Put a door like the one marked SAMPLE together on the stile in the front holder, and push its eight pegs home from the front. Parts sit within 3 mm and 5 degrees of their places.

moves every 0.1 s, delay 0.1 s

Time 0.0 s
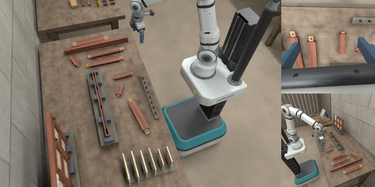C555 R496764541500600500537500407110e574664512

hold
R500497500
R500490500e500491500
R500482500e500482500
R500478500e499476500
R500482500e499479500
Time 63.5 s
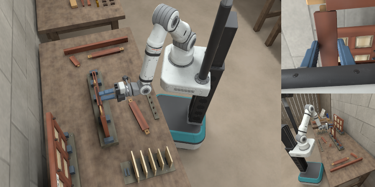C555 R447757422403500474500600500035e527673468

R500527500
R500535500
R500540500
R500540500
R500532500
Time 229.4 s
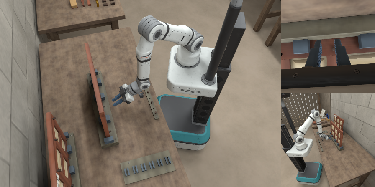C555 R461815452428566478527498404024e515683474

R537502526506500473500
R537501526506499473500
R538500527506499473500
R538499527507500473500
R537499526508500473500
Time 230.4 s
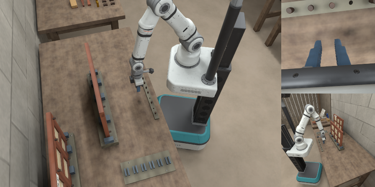C555 R499815478511599499525496403024e520670492

R527498520509498477500
R520500515507499483500
R512502508504499490500
R506502504502500495500
hold
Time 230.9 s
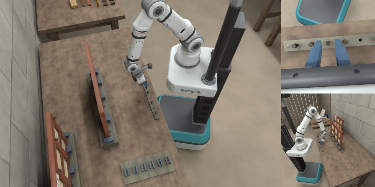C555 R509815485540591510527499404024e515675492

hold
hold
R500506500
R500511500
R500517500
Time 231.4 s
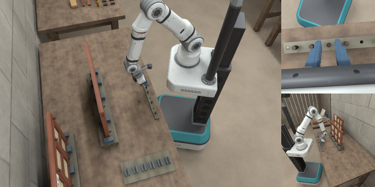C555 R510818486540591511526500403024e513676491

R500519500
R500517500
R500511500
hold
R500501500
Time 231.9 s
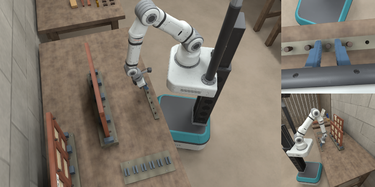C555 R509824486540591511526500403024e508681489

hold
R500500500500499500476
hold
hold
hold
hold
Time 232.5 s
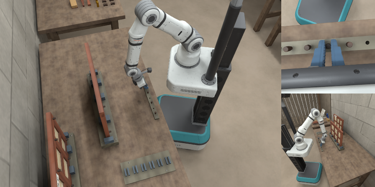C555 R509824486540591511527500404009e508681489

hold
R500498500
R500495500
R500489500
R500481500
R500477500
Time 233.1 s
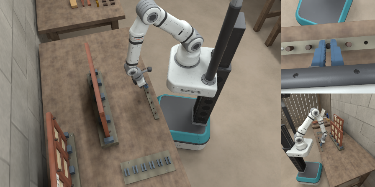C555 R509820486540591511527500404009e511678490

R501480500
R500487500
hold
hold
hold
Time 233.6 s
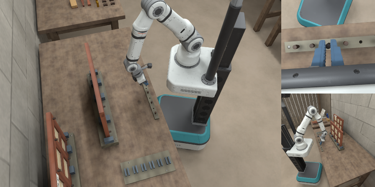C555 R509814486540591511527500404009e515674492

R497500499499501503500
R492500499498501506500
R485501499496500511500
R478503498495500516500
R472503497494500521500
R468502496493501524500
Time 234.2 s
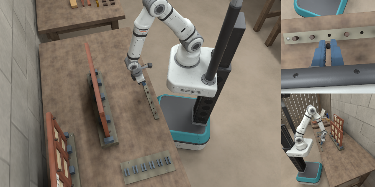C555 R502815485524597505526499403009e519671494

R466501496492500525500
R464501497493500525500
R463501496493500525500
R462501496493501525500
R463500497493500524500
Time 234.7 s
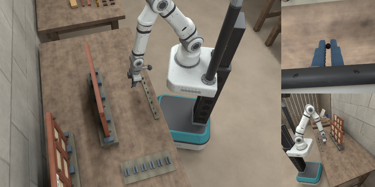C555 R485816483482598493526498404009e520670496

R462499498494500524500
R463499497494500523500
R464499497494501523500
R464499496494500523500
R464498496494500523500
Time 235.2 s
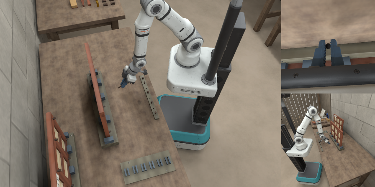C555 R466815482445582484526499404009e511677495

R464498497494500523500
R465498498494501523500
R467498498495501522500
R469498497495500520500
R475499497496500515500
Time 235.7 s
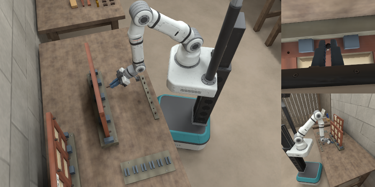C555 R448814480418553478526500403009e497692494

R482501498498500510500
R489501498499500505500
R494501499
hold
hold
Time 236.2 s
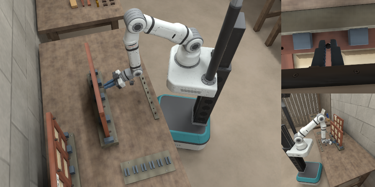C555 R441814479412542476526500404009e493697493

hold
R500500499
R498500499
R496500498
R495500498
R495500498
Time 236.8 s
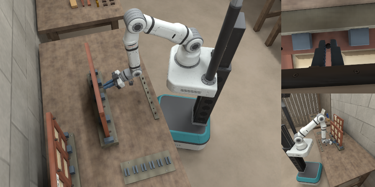C555 R440815479413542476526500404009e493697493

R495500499
R494500499
R494500499
R495500498
R495500498
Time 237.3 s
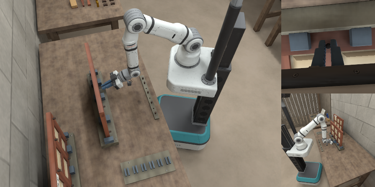C555 R438815478413542476527500404009e493697493

R494500498
R494500499
R494500499
R495500499
R495500499
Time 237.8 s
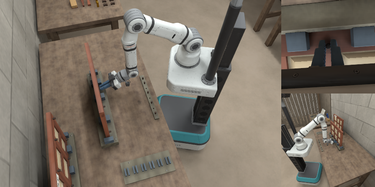C555 R435815477413542476526500404009e493697493

R494500498
R500500500
R500500500
hold
hold
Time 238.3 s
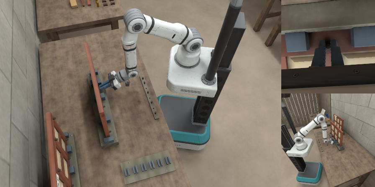C555 R435815477413542476526500404009e493697493

hold
hold
R500500500500500500511
hold
hold
hold
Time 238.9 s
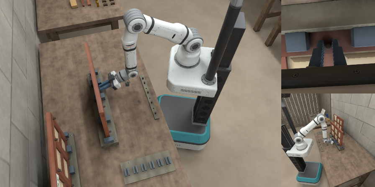C555 R435815477413542476526500404020e493697493

R501500500
R506500501
R512500504501500499500
R521500507502500495500
R527500510502500491504
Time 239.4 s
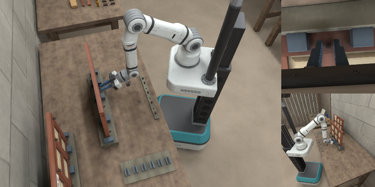C555 R438815478413543476526501404020e494696493

R532502512504500485500
R533502513505501481500
R534502514506501479500
R535502514507500478500
R534502514507500477500
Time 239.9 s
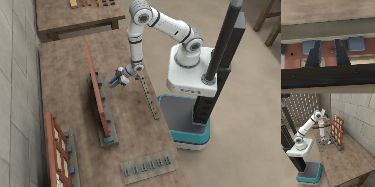C555 R454816484429568481526500403024e504682498

R534501514506500477500
R534500514506500477500
R535500515506500477500
R535500514507500477500
R535500514507500476500
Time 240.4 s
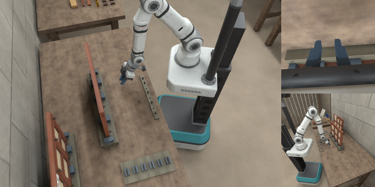C555 R471816492461591490526500403024e515671503

R535500514507500475500
R536499516507500474500
R537498516507500474500
R537497516507500473500
R536497515508500472500
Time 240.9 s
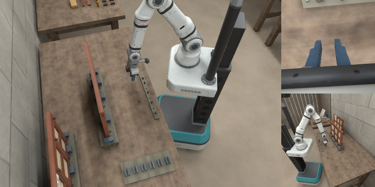C555 R490816499502600501526500404024e517669505

R533498514508500473500
R527499511506500478500
R519501508504500484500
R511502504502500491500
R504502501501500496500
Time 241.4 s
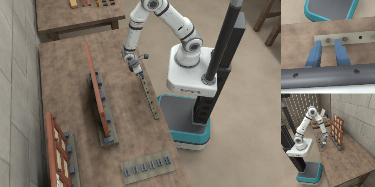C555 R504815505539592511526500404024e511674504

R501501500
hold
hold
R500505500
R501511501
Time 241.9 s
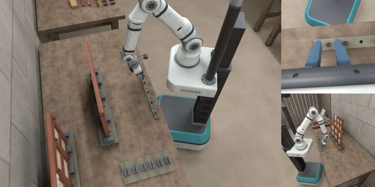C555 R504816505540591511526500404024e510675504

R500517501
R500519500
R500516500
R500511500
hold
